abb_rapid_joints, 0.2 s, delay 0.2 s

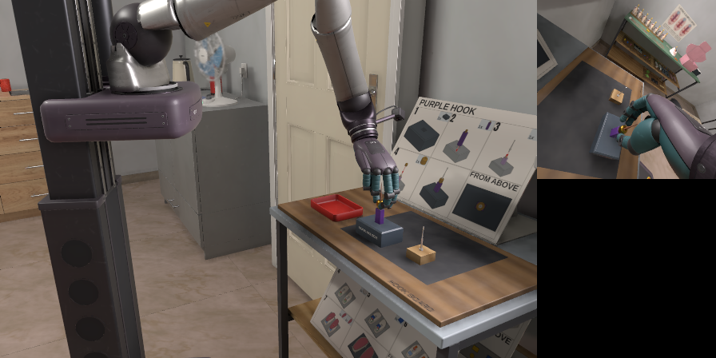R joints 19 73 43 95 83 -73 -30, 545 -4 102, 1 1 -100, 25 -97 -1, 20, tips 15 29 124, 24 64 125, 6 64 125, -10 40 66, -21 40 59. Torso joints 805. Base. Camera 274 -898 461, 3 95 -32, 100 -4 -3
MoveAbsJ [19.2,73.0,43.0,94.8,83.0,-73.1,-29.6], vmax, fine, tool0;
g_MoveTo 20.2;
Set_thumb [14.6,29.0,124.3];
Set_index [23.6,64.4,125.2];
Set_middle [6.5,64.0,125.4];
Set_ring [-9.7,40.5,66.1];
Set_little [-21.0,39.6,59.0];
Set_torso [805.4];
Set_base [0.0,0.0,0.0];

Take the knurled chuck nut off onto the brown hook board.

MoveAbsJ [17.1,82.8,49.2,67.5,114.6,-93.2,-1.9], vmax, fine, tool0;
Set_thumb [14.8,29.2,124.3];
Set_index [24.1,65.2,125.1];
Set_middle [6.5,64.1,125.4];
Set_ring [-9.7,40.5,65.6];
Set_little [-20.7,39.6,59.1];
Set_base [-0.1,0.0,0.0];
